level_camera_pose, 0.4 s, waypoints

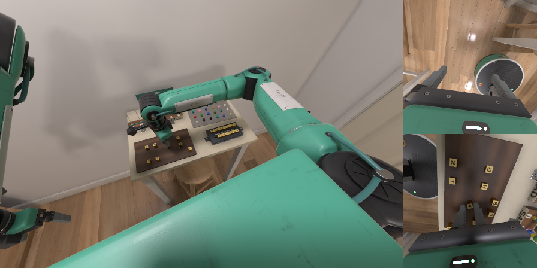R -158 503 327, 1 100 0, -64 0 76, 20. L -502 528 15, 0 100 0, 91 0 41, 110. Base. Head -24 53. Camera 560, 0 80 60, 100 0 0
R460626332501600500436500576020 L374632254500600500591500541110 B500500500 E500500

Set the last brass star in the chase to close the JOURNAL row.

R461627332
